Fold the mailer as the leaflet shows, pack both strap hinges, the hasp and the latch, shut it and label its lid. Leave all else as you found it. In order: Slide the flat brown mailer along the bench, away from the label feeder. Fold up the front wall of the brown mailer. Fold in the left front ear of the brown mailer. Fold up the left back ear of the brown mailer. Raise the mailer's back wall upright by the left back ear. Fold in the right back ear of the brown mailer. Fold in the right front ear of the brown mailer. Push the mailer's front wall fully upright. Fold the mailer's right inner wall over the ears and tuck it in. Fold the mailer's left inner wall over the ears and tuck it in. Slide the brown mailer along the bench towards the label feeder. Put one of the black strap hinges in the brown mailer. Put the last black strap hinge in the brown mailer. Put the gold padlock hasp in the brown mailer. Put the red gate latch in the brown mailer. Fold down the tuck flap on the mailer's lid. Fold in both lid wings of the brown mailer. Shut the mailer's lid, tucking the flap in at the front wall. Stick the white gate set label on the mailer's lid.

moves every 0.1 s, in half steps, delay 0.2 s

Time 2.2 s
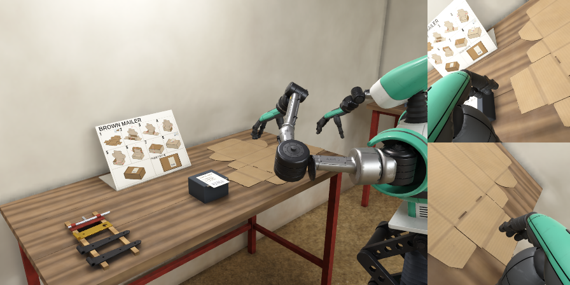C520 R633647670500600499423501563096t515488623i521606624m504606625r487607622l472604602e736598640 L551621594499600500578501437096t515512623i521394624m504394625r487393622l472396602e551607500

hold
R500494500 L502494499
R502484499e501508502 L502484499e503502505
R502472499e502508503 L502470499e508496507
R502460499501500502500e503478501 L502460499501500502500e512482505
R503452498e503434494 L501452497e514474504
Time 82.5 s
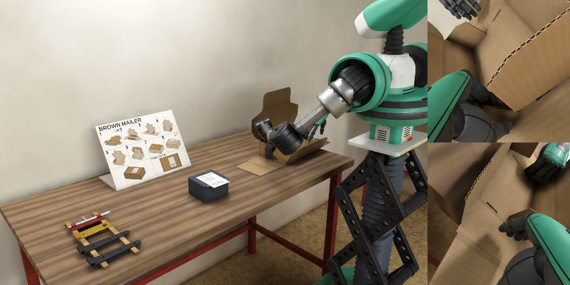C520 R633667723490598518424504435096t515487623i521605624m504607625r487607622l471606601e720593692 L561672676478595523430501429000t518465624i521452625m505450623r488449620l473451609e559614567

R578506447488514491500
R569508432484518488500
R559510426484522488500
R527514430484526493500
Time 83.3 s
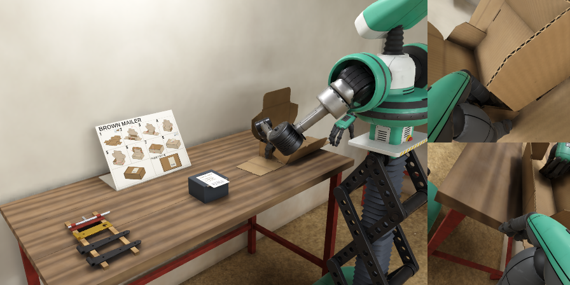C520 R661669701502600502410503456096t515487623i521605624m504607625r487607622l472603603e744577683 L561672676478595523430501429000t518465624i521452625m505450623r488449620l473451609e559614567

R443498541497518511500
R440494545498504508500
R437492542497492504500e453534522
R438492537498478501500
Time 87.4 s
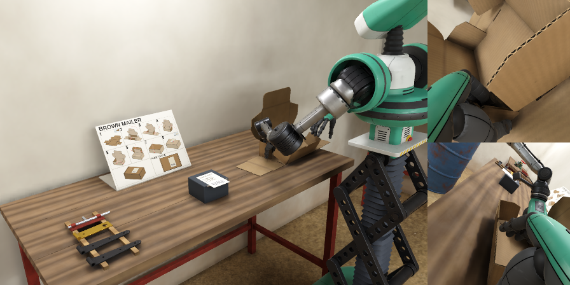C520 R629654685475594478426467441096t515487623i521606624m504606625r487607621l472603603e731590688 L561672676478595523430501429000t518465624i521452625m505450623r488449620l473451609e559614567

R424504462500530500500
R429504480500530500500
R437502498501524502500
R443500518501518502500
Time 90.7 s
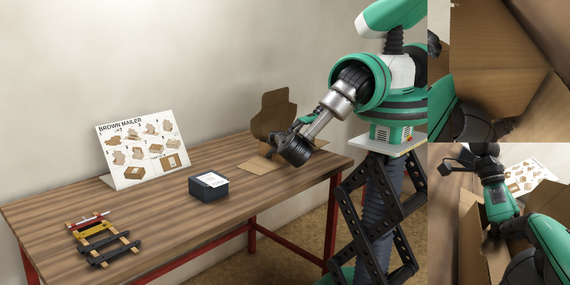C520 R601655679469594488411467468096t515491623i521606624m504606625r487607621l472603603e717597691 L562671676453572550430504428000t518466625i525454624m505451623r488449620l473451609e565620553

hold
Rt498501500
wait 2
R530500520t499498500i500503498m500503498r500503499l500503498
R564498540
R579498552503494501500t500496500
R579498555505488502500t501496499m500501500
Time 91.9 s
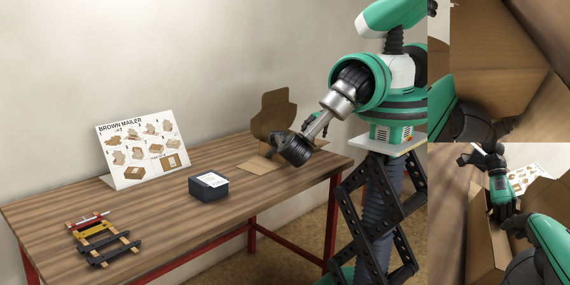C520 R624653694469594490415467458096t515486622i521609622m504609624r487610620l473604602e732590688 L562671676453573550431504428000t518466625i525454624m505451623r488449620l473451609e565620553

R561510573511486503500
R553518578511494503500
R544528583513502507500l499502498
R538536584514508508500
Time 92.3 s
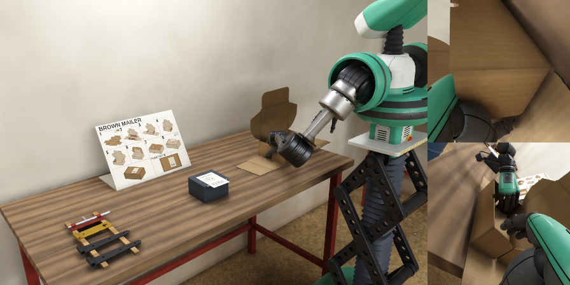C520 R639655709467594494422469445096t515485622i521609622m504609624r487610620l473604602e736587686 L562671676453573550431504428000t518466625i525454624m505451623r488449620l473451609e565619553

R535540583512512509500e493514499
R533542584512516509500l500502499
R535542583514516508500
R536544581514516508500
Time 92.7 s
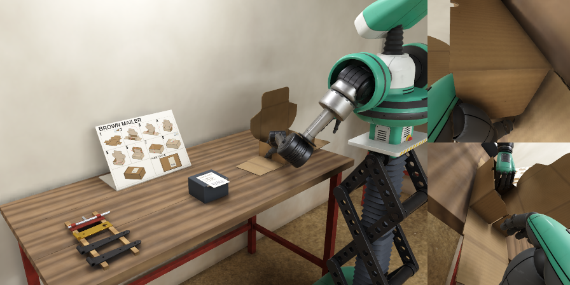C520 R648662727460591505421468448096t515485622i521609622m504609624r487610620l473604603e735590686 L562671676453573550431504428000t518466625i525454624m505451623r488449620l473451609e565620553

R537544578514514508500l499503498
R535542572514514508500
R521526546
R504512516503504501500l499502498
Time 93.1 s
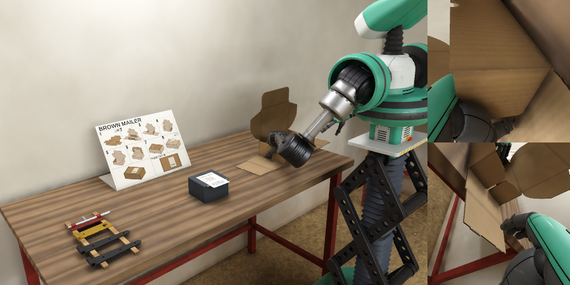C520 R656671745454587519418467453096t515485622i521609622m504609624r487610620l472606601e730597686 L562671676453573550431504428000t518466625i525454624m505451623r488449620l473451609e565620553

hold
hold
Rl499503498
hold
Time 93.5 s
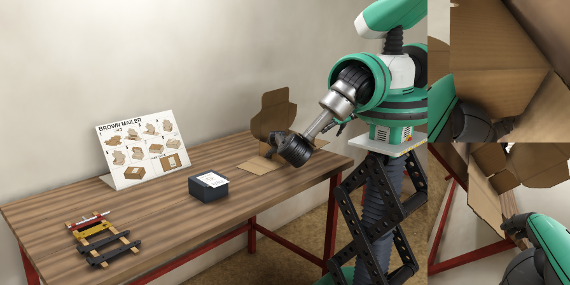C520 R658673748453586522417467455096t515485621i521609622m504609624r487610620l472606601e727600685 L562671676453573550431504428000t518466625i525454624m505451623r488449620l473451609e565620553

hold
R496500500
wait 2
R495500503l500502499
hold
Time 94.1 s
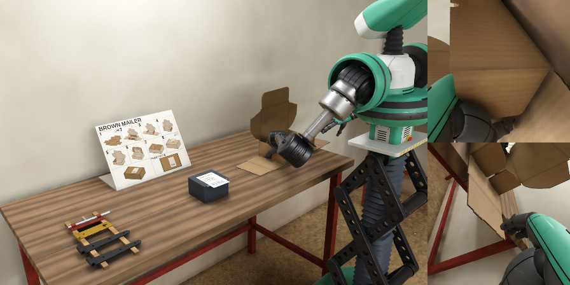C520 R658673748454586522417467455096t515485621i521609622m504609624r487610620l472607600e728599685 L562671676453573550431504428000t518466625i525454624m505451623r488449620l473451609e565620553

R495516503499500503500l500501499
R492546502499502507500l500499500e458542491
R488564500499502510500e440554490
R487562493499502510500e435542495
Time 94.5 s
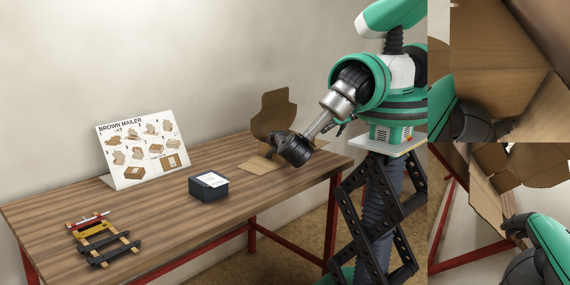C520 R658675748452585522418465455096t515485621i521609622m504609624r487610620l472608600e726600685 L562671676453573550431504428000t518466625i525454624m505451623r488449620l473451609e565620553

R483546491499502507500e454526496
R479526487
R483514489
R491504496
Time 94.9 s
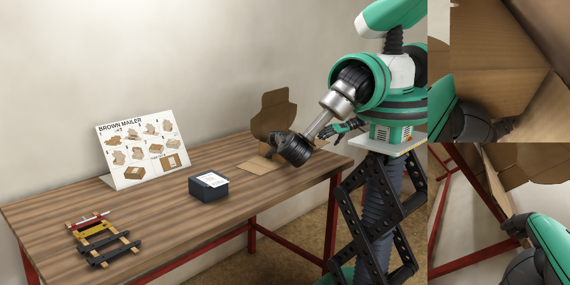C520 R656686747446581522420459456096t515485621i521609622m504609624r487610620l472607600e714609684 L562671676453573550431504428000t518466625i525454624m505451623r488449620l473451609e565620553

hold
hold
hold
R489502497
R484504493
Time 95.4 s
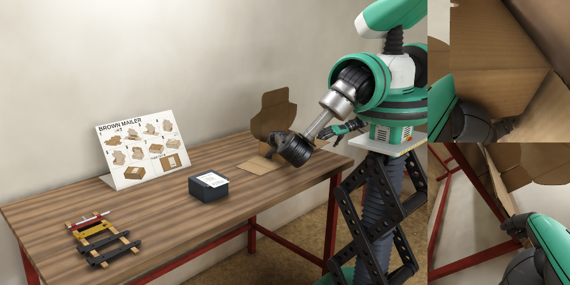C520 R654687745447582522420460456096t515485621i521609622m504609624r487610620l472607600e715610683 L562671676453573550431504428000t518466625i525454624m505451623r488449620l473451609e565620553

hold
R492502498
Rm501503500
Ri501502500m501503499
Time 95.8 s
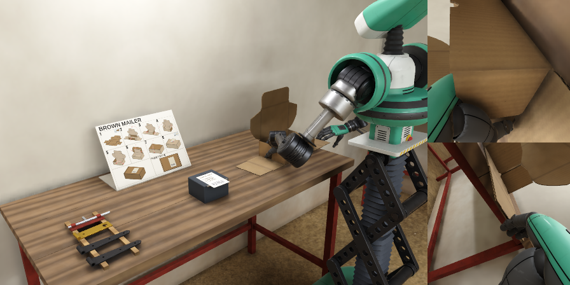C520 R653687744447582523419459457096t515485621i520608623m504608624r487610620l472607600e716610682 L562671676453573550431504428000t518466625i525454624m505451623r488449620l473451609e565620553

R493500499
R490488499m501504499
R486476499501498497500
R483466498499496494500i501501499m501506499
R482462496499496489500
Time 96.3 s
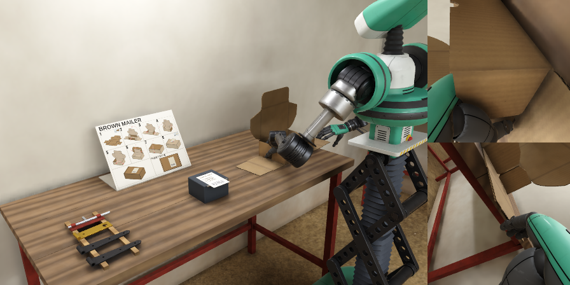C520 R653685744447582523419460457096t515485622i521609623m504607624r487610620l472607600e717610682 L562671676453573550431504428000t518466625i524454624m505451623r488449620l473451609e565620553

R478456494496494484500
R474454490495494482500i501504498m501507498
R470456487496494481500i501505498
R465460483496494480500i501505498m502507498
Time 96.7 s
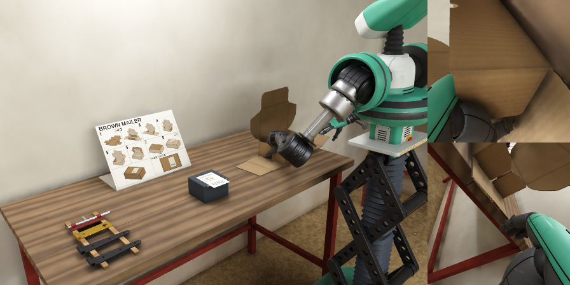C520 R651676744453586520417465456096t515485622i521606623m503607624r487610620l472607600e724605683 L561671676452573550431504428000t518466625i524454624m505451623r488449620l473451609e565620553

R463464479494494481500
R463470479496496484500
R474486487499498489500i499499501
Ri499498501m501502500
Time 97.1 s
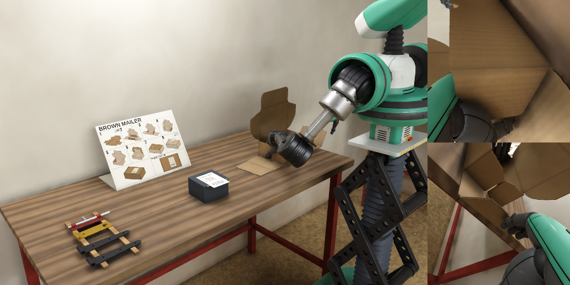C520 R647667740463592515415473454096t515485621i522611621m504612623r487610620l472607600e728598686 L561671676452573550431504428000t518466625i524454624m505451623r488449620l473452609e565620553

Rm501500500
Rm500499501
Rm500498501
Rm500498501
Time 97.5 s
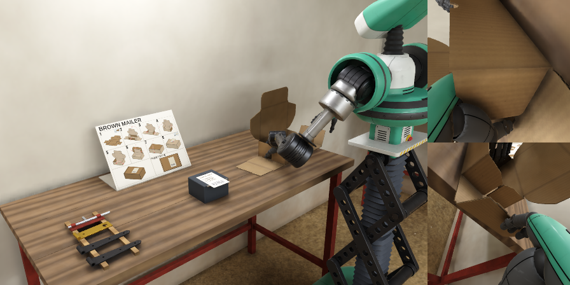C520 R645666739465592515415475454096t515485621i521609622m505613622r487610620l472607600e728597686 L561671676452573550431504428000t518466625i524454624m505451623r488449620l473452609e565620553

Rm500498501
hold
Rm500499500
Rm500499500
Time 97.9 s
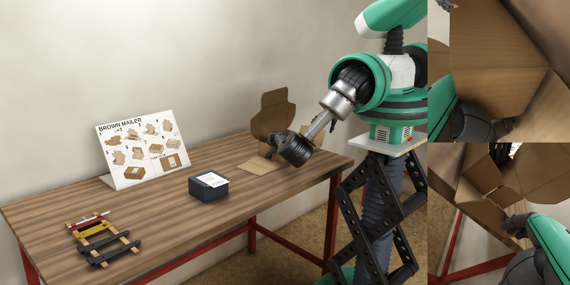C520 R645666739465592515415475454096t515485622i521609622m505611624r487610620l472607600e728597686 L561671676452573550431504428000t518466625i524454624m505451623r488449620l473452609e565620553

R491504500
R478496494499498494500
R468494488498498492500m500501500
R469520490492494498500
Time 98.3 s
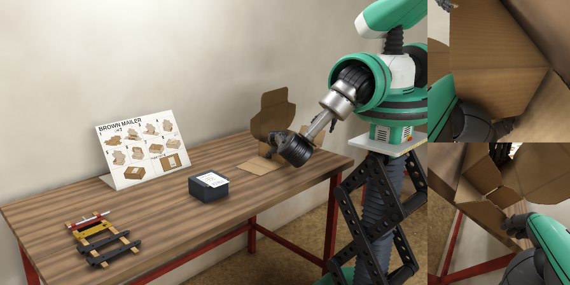C520 R645665739465593514415475454096t515485622i521609622m504608624r487610620l472607600e728597686 L561671676452573550431504428000t518466625i524454624m505451623r488449620l473452609e565620553

R476550495487490505500
R483562498486488508500
R487558498489490509500
R487536493m500502499
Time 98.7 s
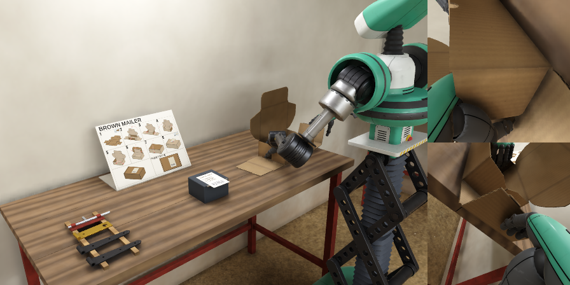C520 R640671736463593506418471451096t515485622i521609622m504608624r487610620l472607600e722601687 L561671676453573550431504428000t518466625i524454624m505451623r488449620l473452609e565620553

R485512490498498501500
R486484487504498503500m500503499
R483466486507496508500m501504499
R481458486510496513500m501505499e536486498
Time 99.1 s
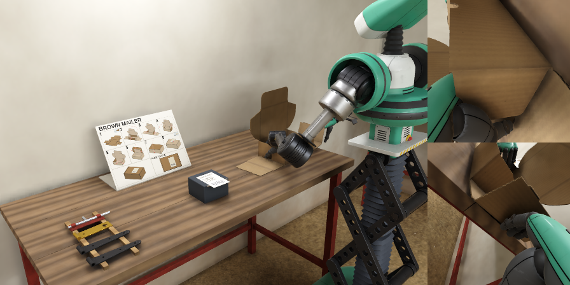C520 R638676734459591501421465449096t515485622i521609622m503607624r487610620l472607600e714606687 L561671676452573550431504428000t518466625i524454624m505451623r488449620l473452609e565620553

R478458480509494516500
R473462476507494517500m501504499
R468466475506494519500
R464470472504496519500m501502500
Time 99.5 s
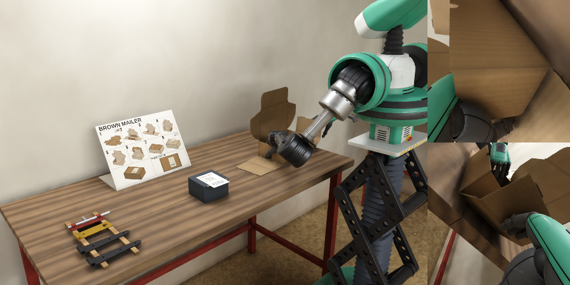C520 R634667730450587505426461445096t515485622i521608622m503610624r487610620l472607600e721603686 L561671676452573550431504428000t518466625i524454624m505451623r488449620l473452609e565620553

R459474468502496515500m501500500
R455480465501496513500m500498501
R456484467499498510500i500503499
R470492480497498506500m499498500
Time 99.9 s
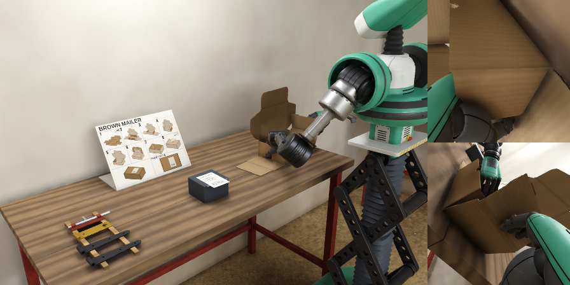C520 R626660723439579506434453441096t515485621i521607623m505612623r487610620l472607600e724605683 L561671676452573550431504428000t518466625i524454624m505451623r488449620l473452609e565620553

Ri501503499
R495504503500500500500
R497502502i501503499
R497502502
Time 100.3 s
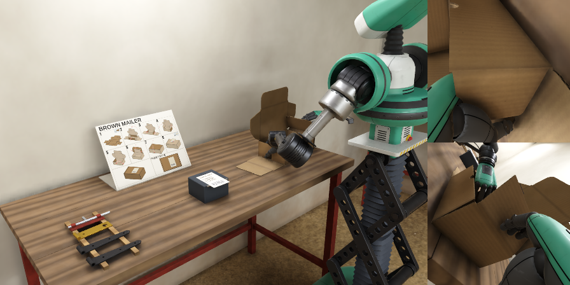C520 R622658720436577504436450441096t515485621i521609622m504610623r487610620l472607600e724606682 L561671676452573550431504428000t518466625i524454624m505451623r488449620l473452609e565620553

R495500503t500503501i500498501m500498501r501497502l500497502
R493490499496500505500t500508503i500492504m500492502r501491502l500493505
R487480493492500507500t500511503i500488503m500488502r500487501l500491506
R481478486492500507500t500509502i500490502m500489501r500488500e504496503
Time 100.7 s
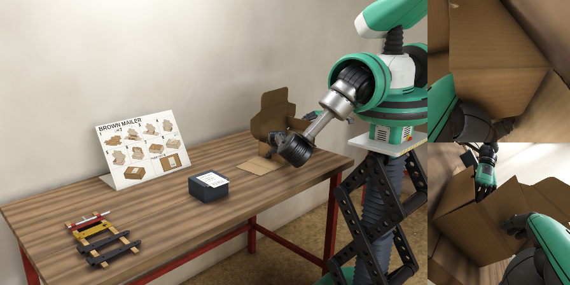C520 R622658719436576504436450441096t515486622i521608623m504608624r487608621l472606601e724606682 L561671676452573550431504428000t518466625i524454624m505451623r488449620l473452609e565620553

R474480482t500506500i500491500m500489500r500489500l501494503
R470490480498500501500t500502500i500490500m500488500r500488500l501492503
R469498478t499505500i500489500m500488500r500488500l501490503
R470506480t499509500i500489500m500488500r500490500l500491502
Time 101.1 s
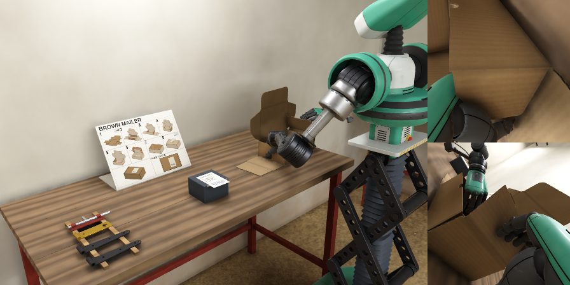C520 R618653716432574501439445444081t516497624i521593626m504593625r488592622l472597606e725606682 L561671676452573550431504428000t518466625i524454624m505451623r488449620l473452609e565620553

R474512482t500512500i500496500m500495500r500495500l500492501
R476516486t500511500i500496500m500496500
R479518487t500503500i501498500r500499500l500497500
R479520487t501515499i500490499m500494499
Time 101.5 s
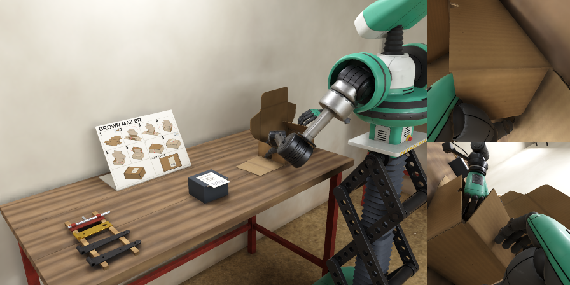C520 R614653711432573501439444444059t515507625i520581625m504581625r488581622l473584609e724607681 L561671676452573550431504428000t518466625i524454624m505451623r488449620l473452609e565620553

R482520487t502530495i500484498m500491498
R486516492t502531493i500485497m500492498
R493512499t499491501i502507501m500504501
Ri502511501
